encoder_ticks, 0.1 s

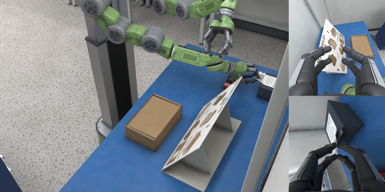R joints -26 36 33 12 60 -37 130, 724 229 86, 52 71 -47, -27 -38 -88, 0, tips 18 -6 146, 18 7 146, -18 6 147, -18 -6 146. L joints -8 28 64 38 84 -117 73, 653 -58 361, 28 -75 -60, -96 -21 -19, 28, tips 19 22 147, 18 -22 147, -18 -22 147, -18 22 147. Torso joints 763. Base. Camera 1218 -984 1180, -52 48 -71, 71 70 -5
1752,2460,2425,2185,2726,1623,3530,0,18,-6,146,18,7,146,-18,6,147,-18,-6,146,1959,2368,2778,2481,3008,714,2880,28,19,22,147,18,-22,147,-18,-22,147,-18,22,147,763,0,0,2048

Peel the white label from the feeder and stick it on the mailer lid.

1753,2447,2478,2167,2704,1604,3567,0,18,-1,144,18,0,143,-18,-4,142,-18,3,142,1958,2368,2779,2481,3008,713,2881,27,19,22,147,18,-22,147,-18,-22,147,-18,22,147,763,0,0,2048
